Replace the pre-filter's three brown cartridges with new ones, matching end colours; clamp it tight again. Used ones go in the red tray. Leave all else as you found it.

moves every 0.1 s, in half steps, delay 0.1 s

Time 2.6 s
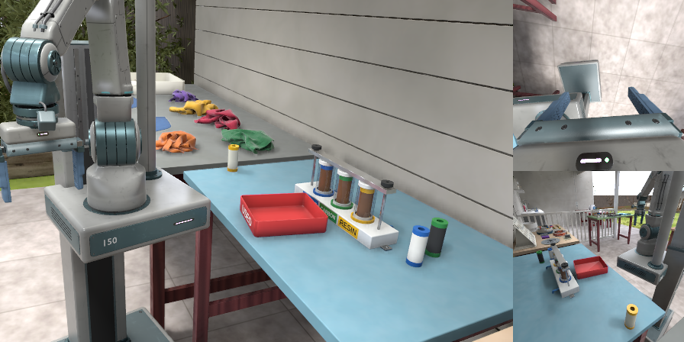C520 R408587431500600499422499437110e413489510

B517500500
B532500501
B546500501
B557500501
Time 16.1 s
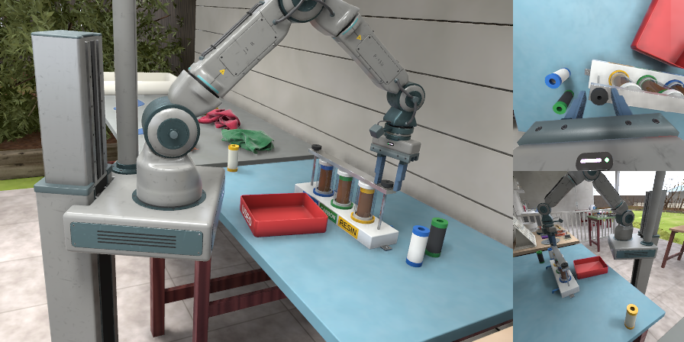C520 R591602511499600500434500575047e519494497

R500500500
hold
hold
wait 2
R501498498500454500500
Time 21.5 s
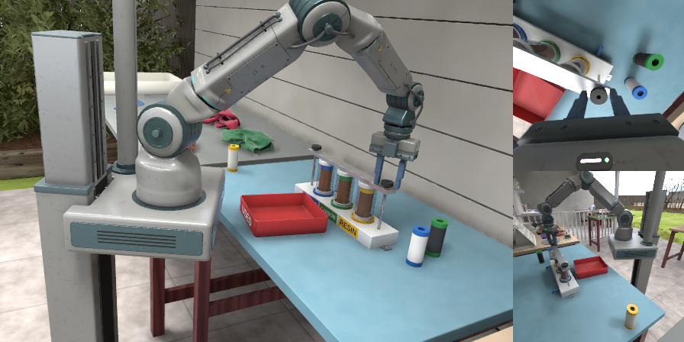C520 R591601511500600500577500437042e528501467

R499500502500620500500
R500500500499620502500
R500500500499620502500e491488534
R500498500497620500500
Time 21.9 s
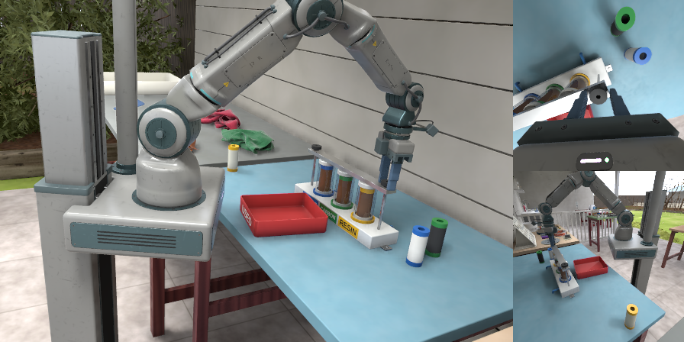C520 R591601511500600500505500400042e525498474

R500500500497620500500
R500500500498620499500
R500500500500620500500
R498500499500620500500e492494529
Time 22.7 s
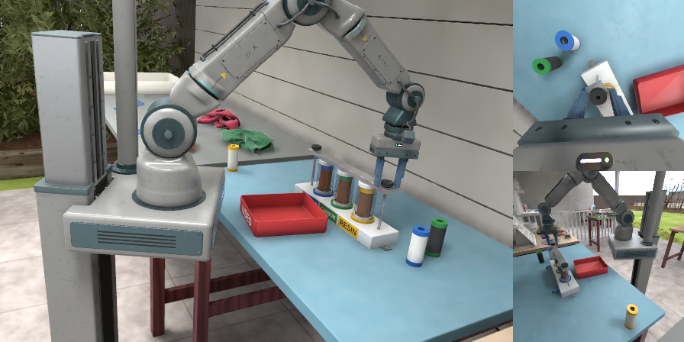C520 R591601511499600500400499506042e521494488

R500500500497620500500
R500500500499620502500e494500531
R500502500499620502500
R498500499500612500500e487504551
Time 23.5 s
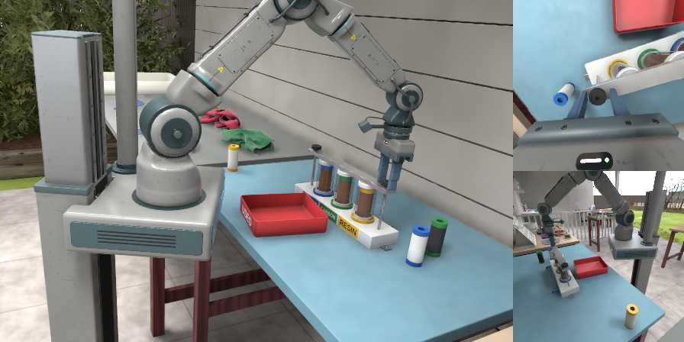C520 R591601512500600500477500597042e518495503

hold
hold
hold
hold
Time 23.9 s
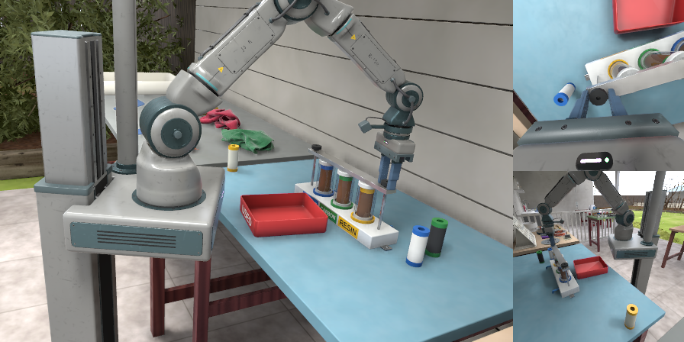C520 R591602511500600500477500597031e517495503

hold
R500500500500492500500
R500500500500452500497e499502504
R500500500500410500500
R500500500501386498497
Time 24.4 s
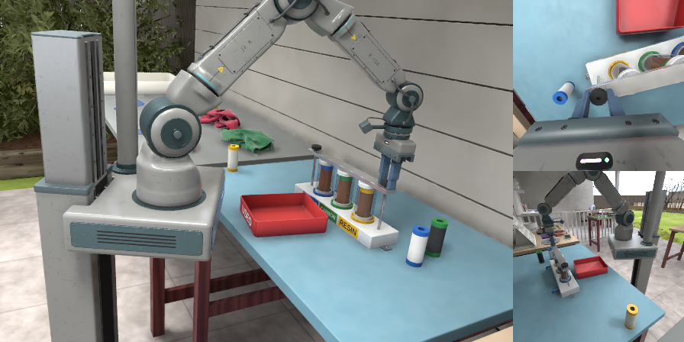C520 R591602511500600500465500594031e517495503

R500500500503380500500
R500500500502378501500
R499500502502380501500
R499500502502380501500
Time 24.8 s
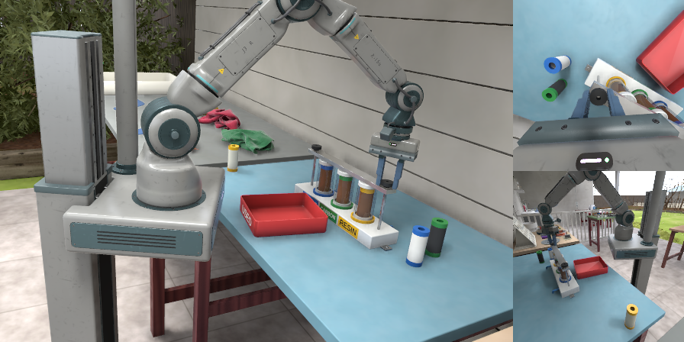C520 R591601511500600500408500539031e519494498

R499500502502380501500
R499500502502380501500
R498500503502380501500
R496498502502380501500
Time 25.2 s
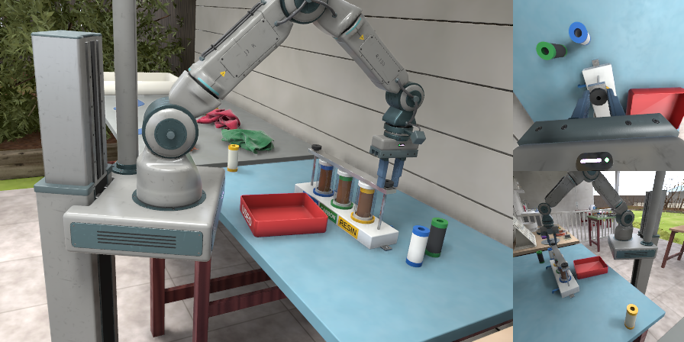C520 R591601511500600500409500458031e520494491

R496498502502380501500
R496498502502380501500e512506456
R496498502502378501500
R494498501502378501500
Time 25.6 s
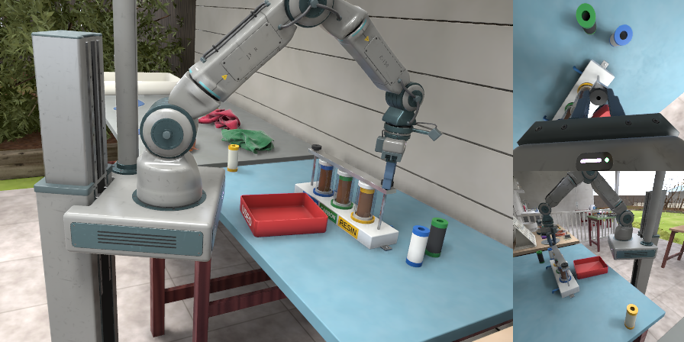C520 R592601511501600499470500405031e522495484

R494498501502380501500
R496498499502380501500
R496498499502380501500
R496498499502380501500
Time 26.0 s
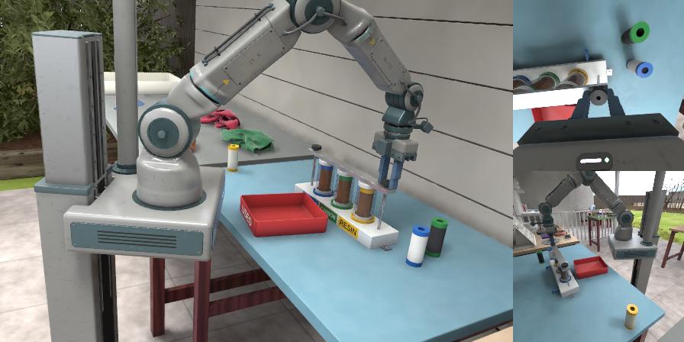C520 R592601511501600500551499414031e524497477

R496498499502380501500
R496498499500380503500e514520457
R496498499502380501500
R497498498502380501500
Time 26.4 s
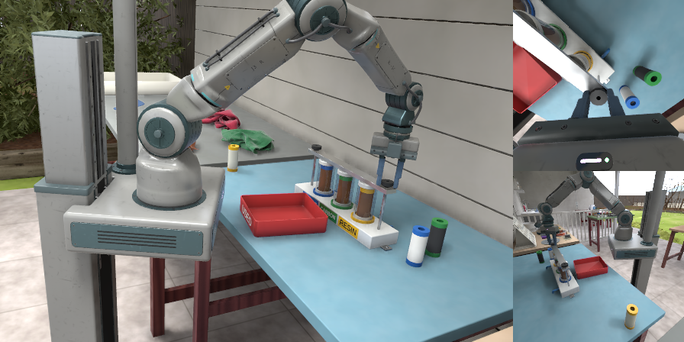C520 R591601512501600500598499481031e527500469

R498498499502380501500
R498498499500380500500
R498498499500380500500
R498498499500380500500e513530462
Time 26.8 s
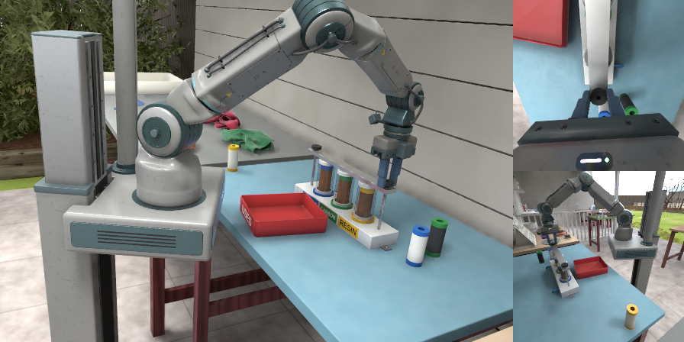C520 R591601512500600500580500560031e529504462

R500498500502380501500
R500498500502380501500
R500498500503386500500e513534464
R500498500503426500500
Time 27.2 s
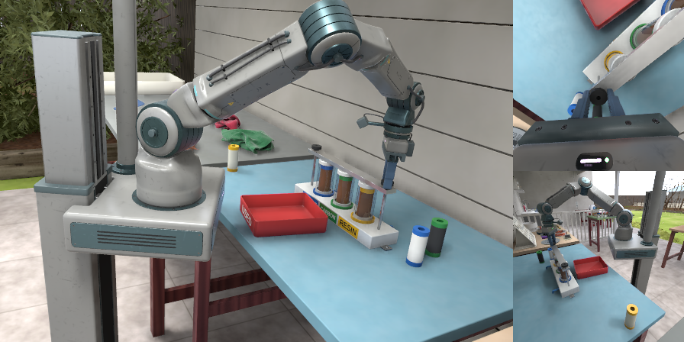C520 R591601511499600500509500600031e532510455

R500498500503470500511
hold
R500500500500500500500
R500500500
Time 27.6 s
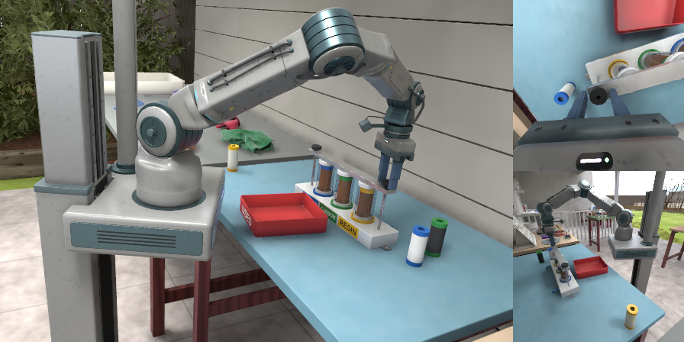C520 R591601511500600500476500597042e533513452

hold
hold
hold
R500500500500546500500e498492506
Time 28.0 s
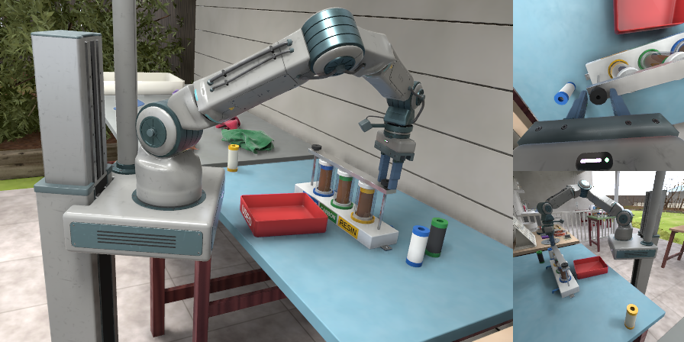C520 R591601511500600500476500597042e533513452

R500500500500592500500
R499500502500618500500
R499500502499620502500
R500500500499622502500e488474531
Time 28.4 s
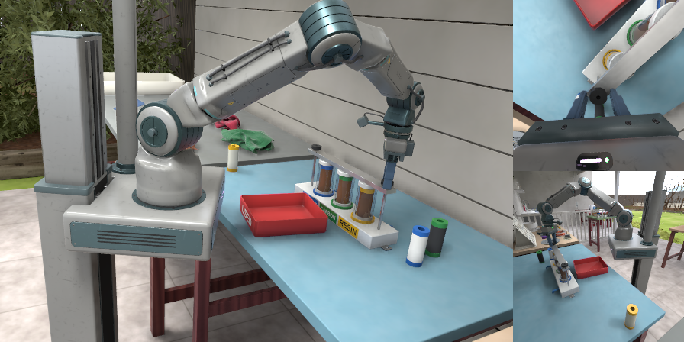C520 R591601511500600501536500593042e532510455

R501500498497620500500
R498500499498620499500
R499498502498620499500
R500500500500620500500
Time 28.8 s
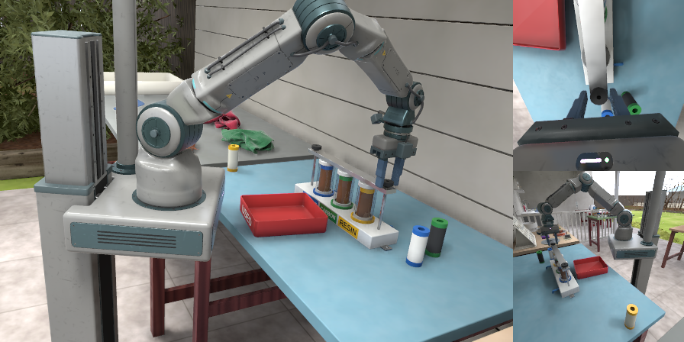C520 R591601511500600500597500525042e528503464

R501500498499620502500e491482531
R500500497499620502500
R500500500499620502500
R499500502500620500500
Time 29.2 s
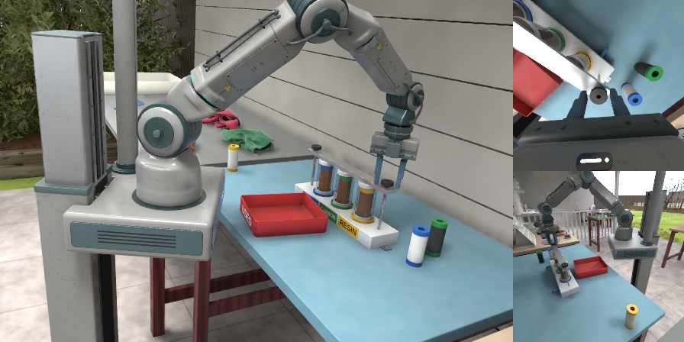C520 R591601511500600500584501445042e526499471

R500500500498620499500
R500500500497620500500
R500498500499620502500e491490534
R500500500500620500500
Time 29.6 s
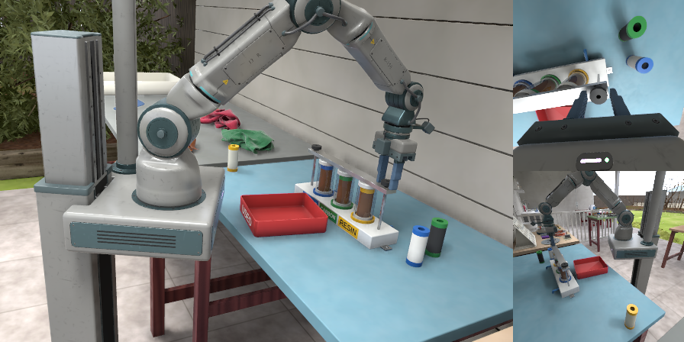C520 R591601511500600500525500403042e524496477

R498500499500620500500
R499500502499620502500
R502500501499620502500
R501500498497620500500e491496531
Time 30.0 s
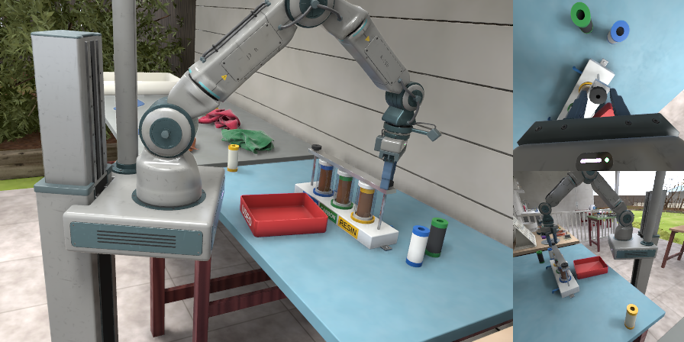C520 R591601512500600500445500417042e522495484

R498498499498620499500
R498500499498620499500
R500500500500620500500
R500500500499620502500
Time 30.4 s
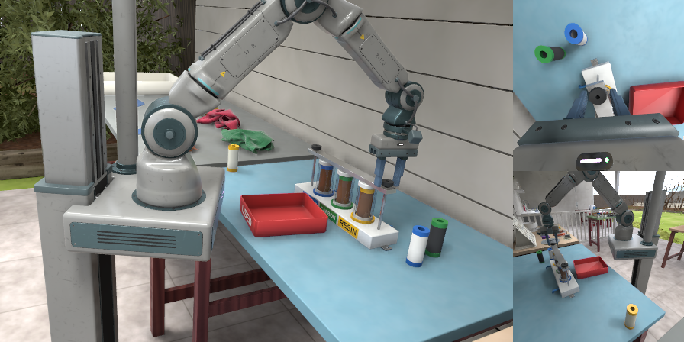C520 R591601511500600500400500496042e520494492

R500500500499620502500
R500500500499620502500
R500500500498620499500
R500500500498620499500
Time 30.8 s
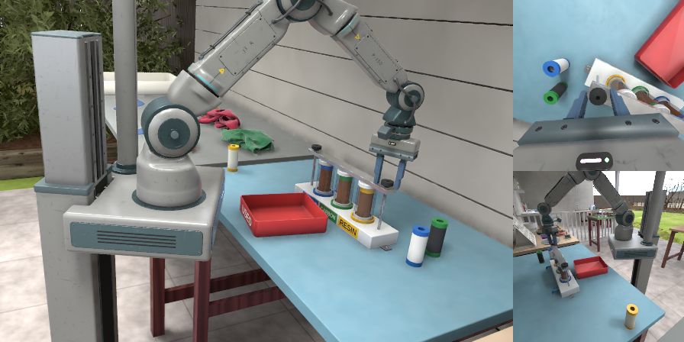C520 R591601511499600500423499564042e519494498

R500500500497612500500
R500500500499574502500e494506533
R501500498500530500500
hold
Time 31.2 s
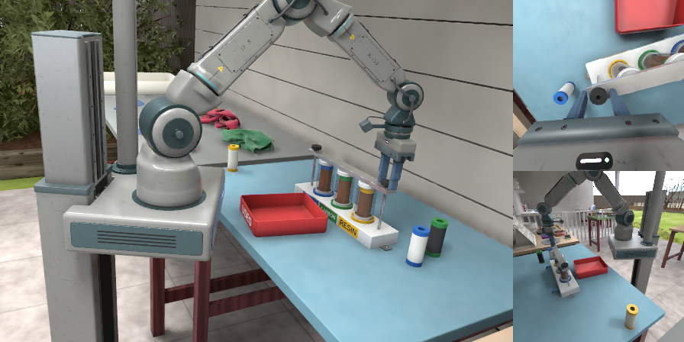C520 R591601512500600500476500597042e517495506

R500500500500500500487
hold
hold
R500500500500500500497
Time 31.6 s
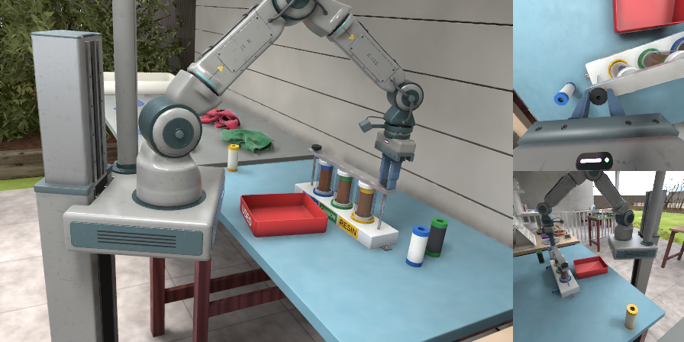C520 R591601511500600500477500597031e517495506

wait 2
R500500500500492500500
R500500500500452500500
R500500500501410498500
R500500500501386498500
R500500500502380501500
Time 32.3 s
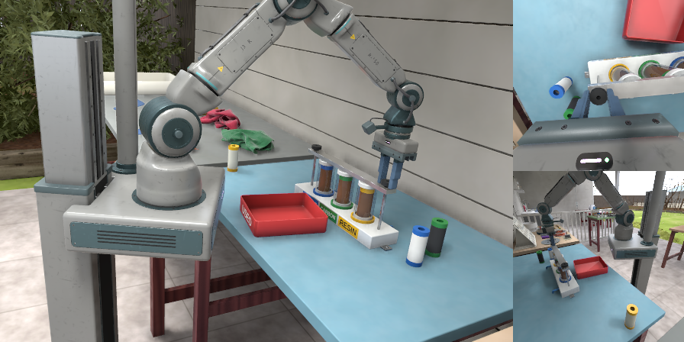C520 R591601511500600500449500586031e517495504

R500500500502380501500
R499500502503380500500
R499500502503380500500
R499500502502378501500
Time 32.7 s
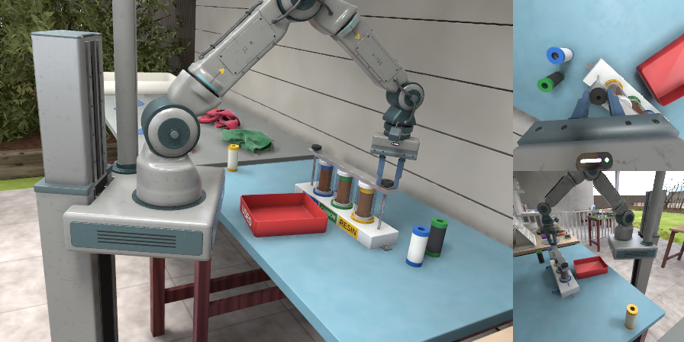C520 R591601511500600500402500520031e519494497

R497500500502380501500
R497500500502380501500
R497500500502380501500e511504457
R497500500502380501500
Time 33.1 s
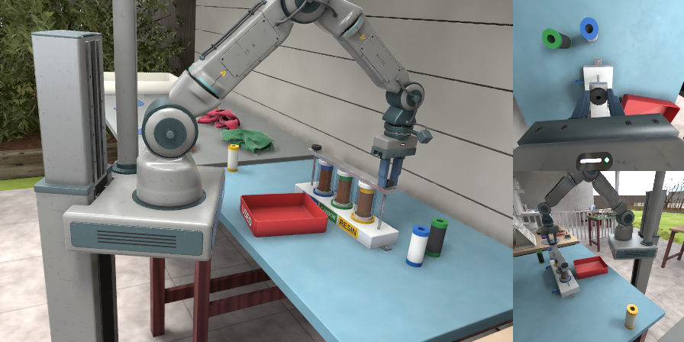C520 R591601511500600500420500440031e521494490

R497500500502380501500
R497500500502380501500
R497500500502380501500
R497498500502380501500
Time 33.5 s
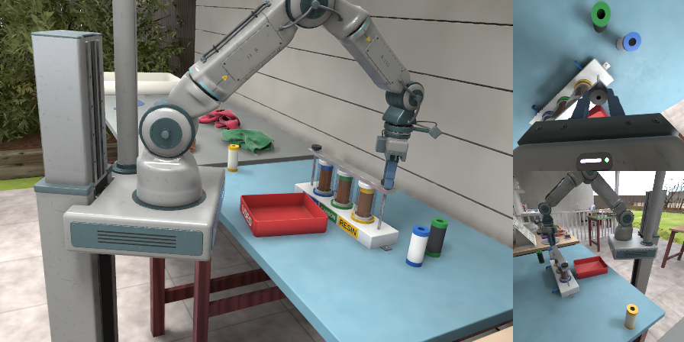C520 R591601511500600500501500400031e523495481

R497498500502380501500
R497498500502380501500
R497498500502380501500e512516456
R497498500502380501500
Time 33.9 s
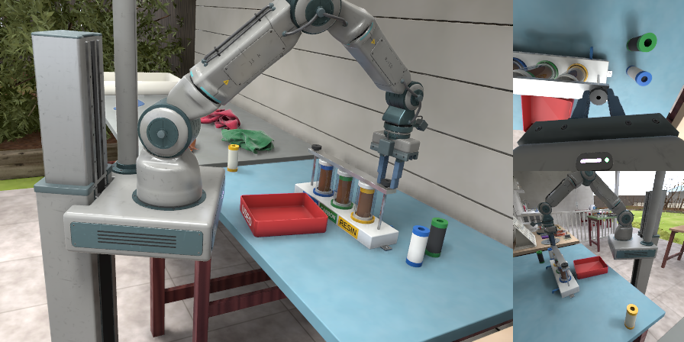C520 R591601511500600499568499427031e525497476

R497498500503380502500
R497498500502378501500
R497498500502378501500
R497498500502380501500
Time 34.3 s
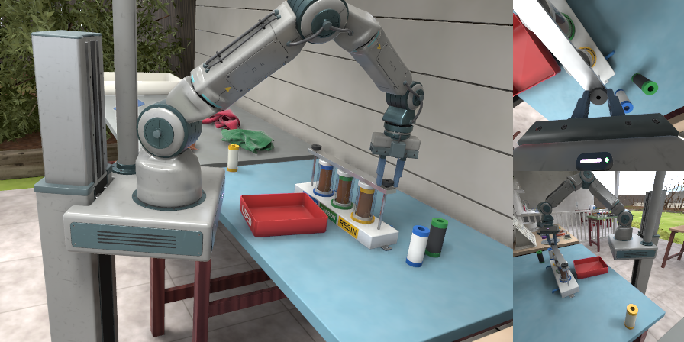C520 R591601511500600500600500502031e527500468

R498498499502380501500
R498498499502380501500
R498498499503380500500e514530460
R497498500503380500500
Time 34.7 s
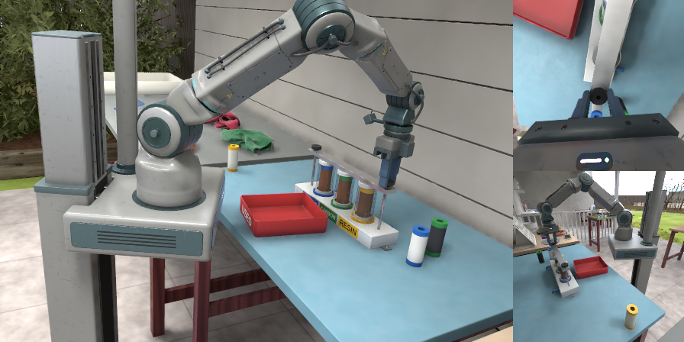C520 R591601511500600500566500575031e529505461

R499498502502380501500
R499498502502388501500
R499498502503426500500
R499498502503468500511
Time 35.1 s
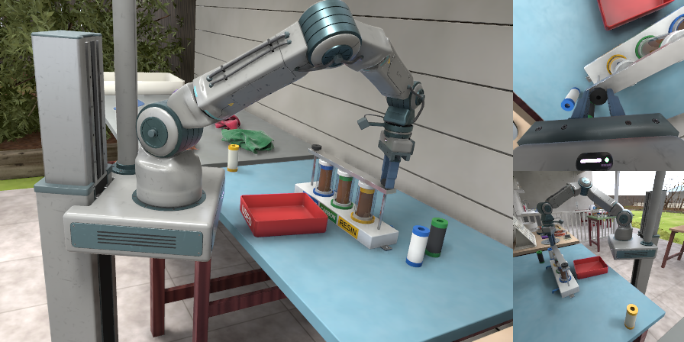C520 R591601511500600500490500599031e532511455

hold
hold
R501500498500502500500
hold
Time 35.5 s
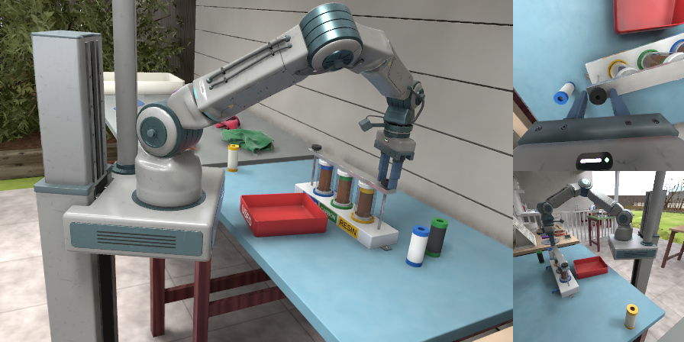C520 R591601511500600500476500597042e532512453

R500500500
hold
hold
R500500500500546500500
R498500499499592502500e492480519
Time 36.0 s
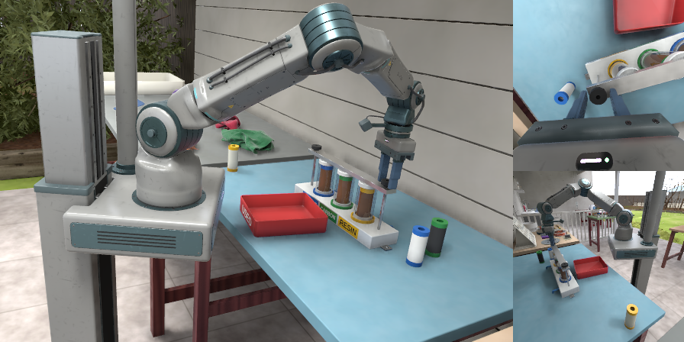C520 R591601511500600500478500598042e532511454

R500500500499618502500
R500500500497620500500
R500500500498622499500
R497498500498620499500
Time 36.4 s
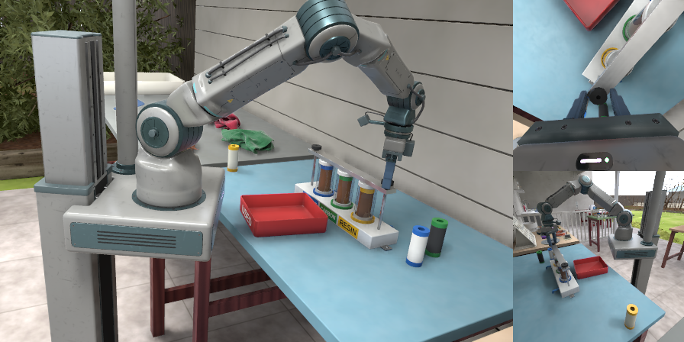C520 R591601511499600500546500589042e530507459

R500500497500620500500e489478530
R500500500499620502500
R500500500499620502500
R500498500498620499500
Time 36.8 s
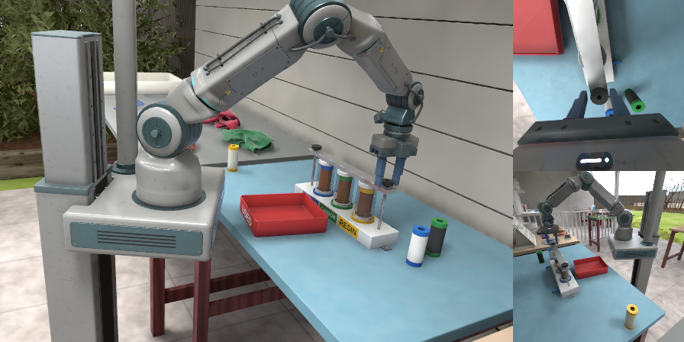C520 R591601511500600500599500515042e527500468

R500500500498620499500
R500500500500620500500
R500500500499620502500e491488531
R501498498499620502500
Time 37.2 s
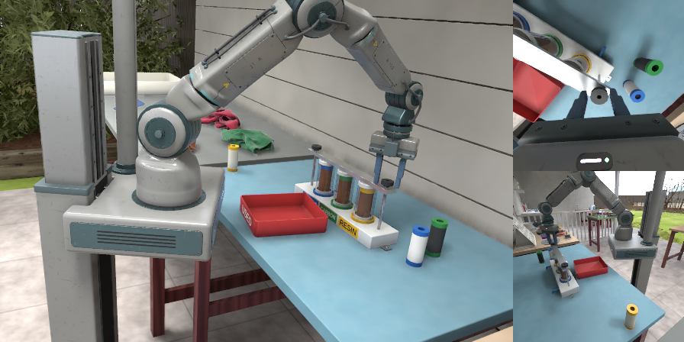C520 R591601512500600500584500445042e525498474

R500500500499620502500
R500500500500620500500
R499500502498620499500
R498500499497620500500
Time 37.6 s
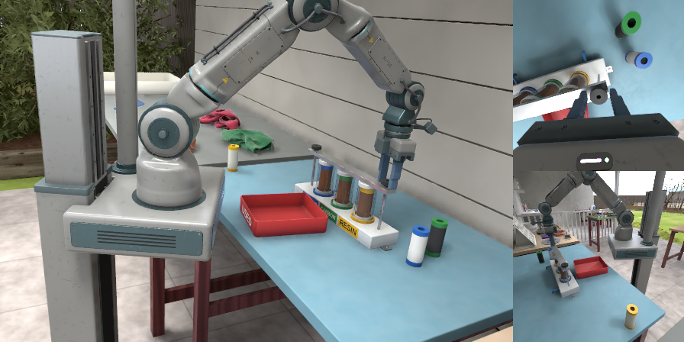C520 R591601511500600500515500401042e523495480

R500500500499620502500
R501500498500620500500
R501500498500620500500
R500500500499620502500e492498529
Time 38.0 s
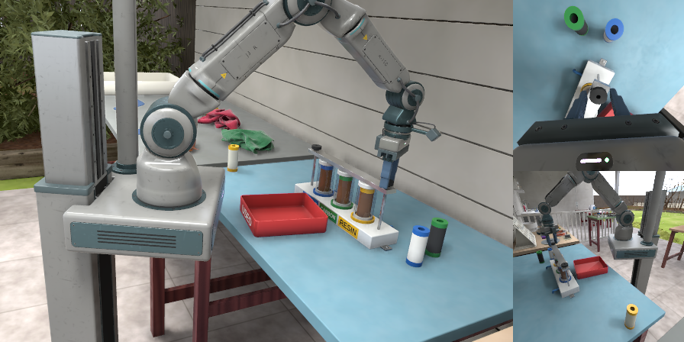C520 R591601511500600500429500430042e521494490

R499500502499620502500
R500500500497620500500
R500500500498620499500
R500500500498620499500
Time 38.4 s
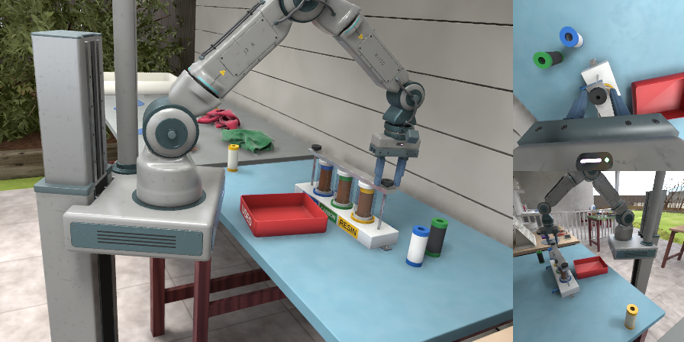C520 R591601511499600500400500496042e519494495

R498500499500620500500
R500500500499620502500
R500500500499620502500e494506531
R500500500497612500500
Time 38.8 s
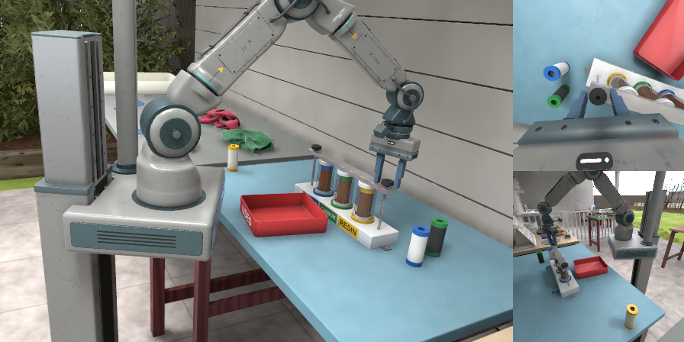C520 R591601511500600501430500571042e518494502

R498500499500574500500
R500500500500530500500e496502518
hold
R500500500500500500486
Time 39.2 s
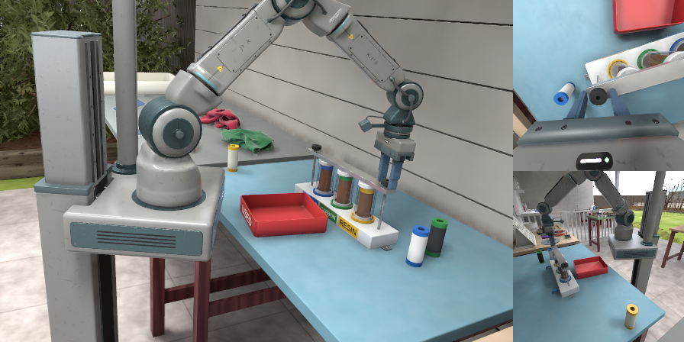C520 R591601511500600501477499597042e517495507

R500500500500500500500
hold
R500500500500498500495
R500500500500492500500
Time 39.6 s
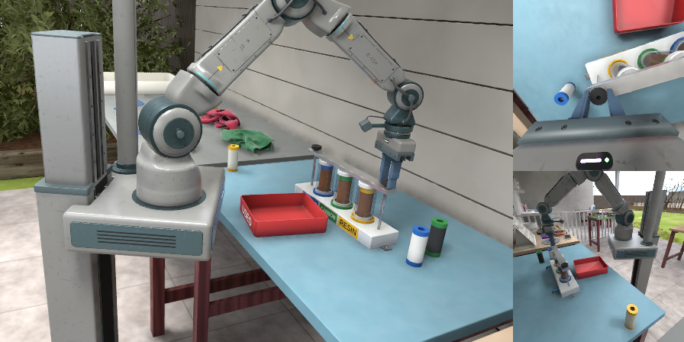C520 R591601511500600500477500597031e517495507

R500500500500454500500
R500500500500410500500
R500500500500384500500
R500500500501380498500
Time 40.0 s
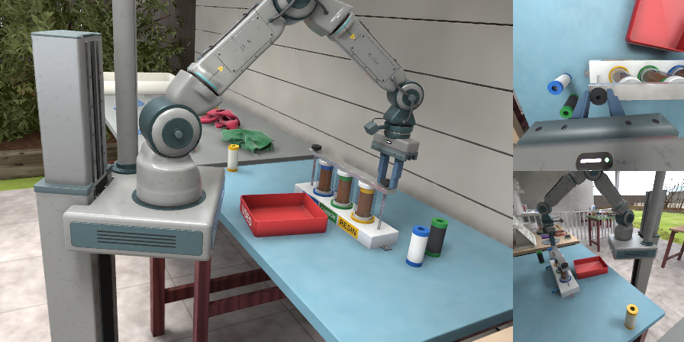C520 R591601511500600500440500580031e517495505

R500500500503380500500
R499500502503380500500
R499500502503380500500
R499500502502380501500
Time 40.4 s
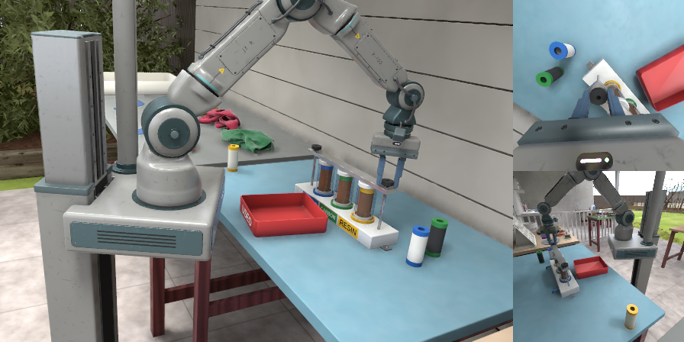C520 R591601511500600500400500509031e519494498

R497498500502380501500
R497498500503380500500e508500458
R497498500502380501500
R497498500502380501500
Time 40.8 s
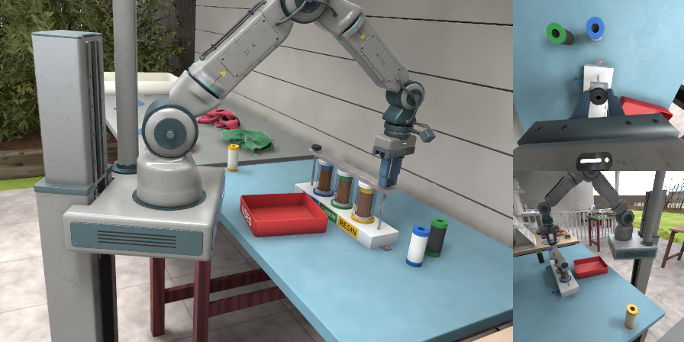C520 R591601511500600500427500432031e520494491

R497498500502380501500
R497498500502380501500
R497498500502380501500
R497498500502380501500
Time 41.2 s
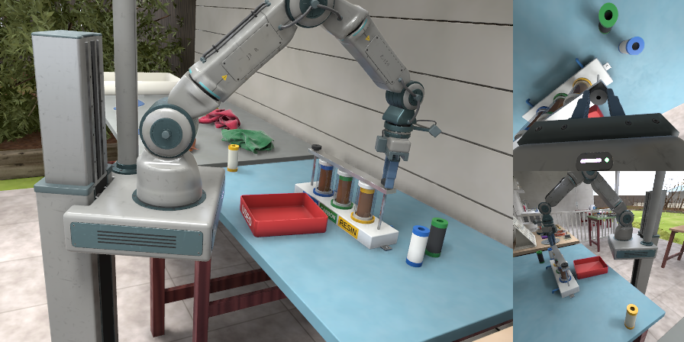C520 R591601511500600499501499400031e522495484

R497500500502380501500e512510456
R497500500502380501500
R497500500502380501500
R497500500502380501500
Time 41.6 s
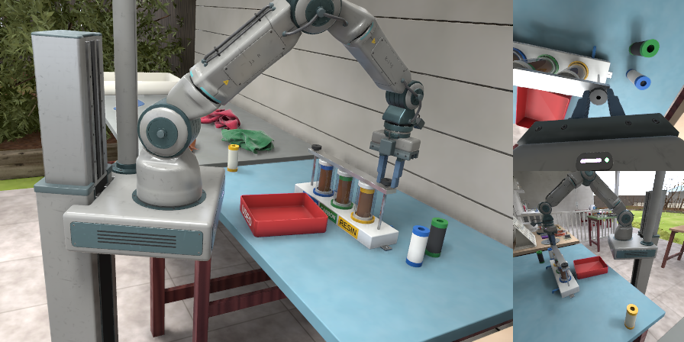C520 R591600511500600500575500434031e524496476

R497500500502380501500
R498500499502380501500
R498500499502380501500
R498500499501380498500
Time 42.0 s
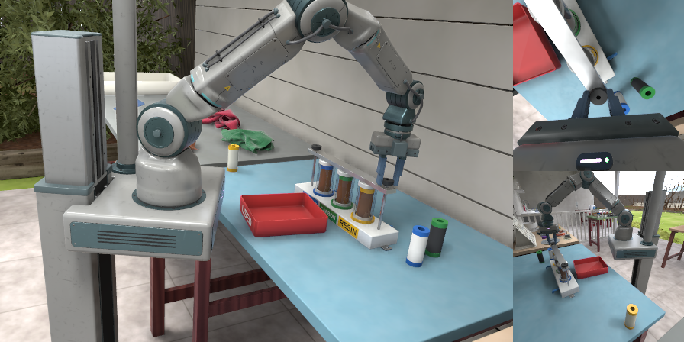C520 R591600511500600500599500512031e527500469

R498500499501380498500e512524459
R499498502500380500500
R500498500502380501500
R500498500502380501500
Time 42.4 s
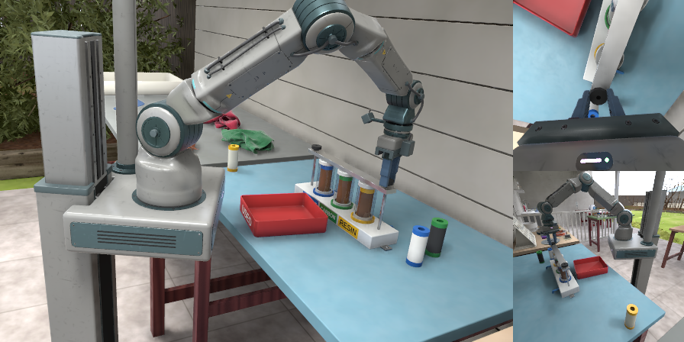C520 R591600511500600500558500582031e529504461

R500498500503380500500
R500498500501386498500
R500498500500426500500
R498500499500470500500
